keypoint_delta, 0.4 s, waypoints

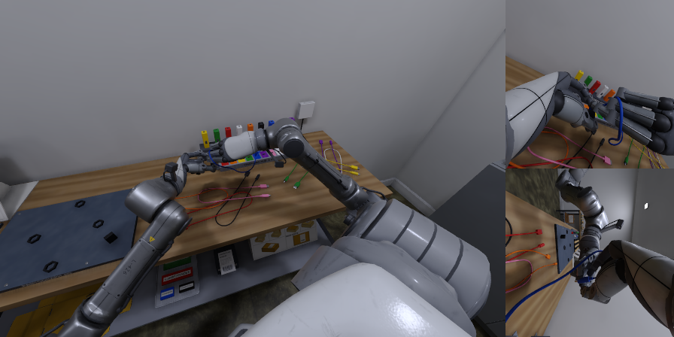R -118 369 458, -72 53 45, -65 -28 -71, 14, tips 15 30 134, 16 72 135, 7 47 80, -11 44 71. L -129 394 460, 79 34 50, 53 0 -85, 0, tips 18 -41 122, 24 -61 124, 7 -49 68, -11 -47 60. Base. Head -40 42. Camera 554, 0 67 74, 100 0 0

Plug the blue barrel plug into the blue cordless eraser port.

R492509482511473532513483540t500500500i500499500m500499501r500500500 L500500501500500498501500498t502484494i498515492m500500500r500501500
